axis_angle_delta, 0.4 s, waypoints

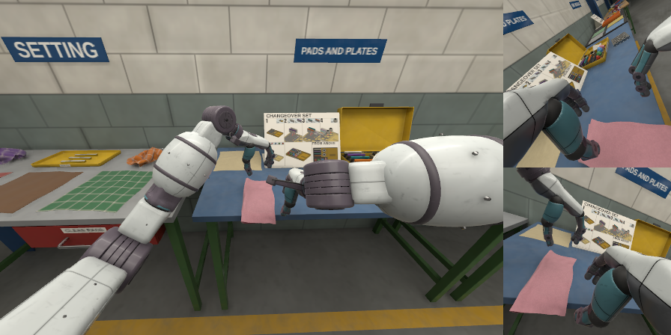R 691 -113 940, 27 17 -95, 94 -28 21, 66, tips 22 15 153, 30 101 154, 5 101 155. L 853 -29 975, 11 -10 -99, -51 85 -14, 68, tips 22 -14 153, 30 -102 155, 6 -103 154. Base. Camera 258 0 1300, 88 0 -48, 0 -100 0

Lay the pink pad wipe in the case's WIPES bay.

right position: -1.0 0.4 -1.3; rotation: -0.21 -0.68 0.71 27.2; gripper: 6.8; thumb: 0.0 -0.1 0.0; index: 0.0 0.1 0.0; middle: 0.0 0.1 0.0
left position: -8.2 5.6 -2.0; rotation: -0.59 -0.55 0.58 24.9; gripper: 7.2; thumb: 0.0 0.1 0.0; index: 0.0 -0.2 0.0; middle: 0.0 -0.2 0.0
base: 0.0 0.0 0.0
